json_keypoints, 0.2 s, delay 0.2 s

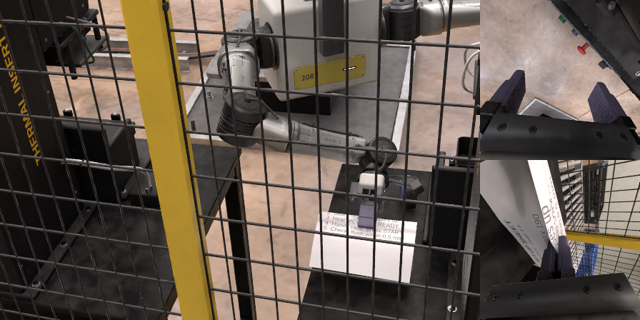R 638 -114 128, 77 -46 -44, 38 -22 90, 2. L 440 451 188, 0 0 -100, 0 -100 0, 94. Base. Camera 1781 -600 1194, -80 15 -58, 24 97 -9
{"right": {"points": [545.6, -59.3, 181.1, 634.2, -111.8, 118.7, 642.5, -116.7, 138.2]}, "left": {"points": [439.8, 451.3, 307.7, 439.8, 394.3, 187.7, 439.8, 508.3, 187.7]}, "base": [0.0, 0.0, 0.000]}

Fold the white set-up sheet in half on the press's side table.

{"right": {"points": [545.7, -59.4, 181.0, 634.7, -112.1, 119.4, 642.2, -116.6, 137.3]}, "base": [-0.1, 0.1, 0.000]}
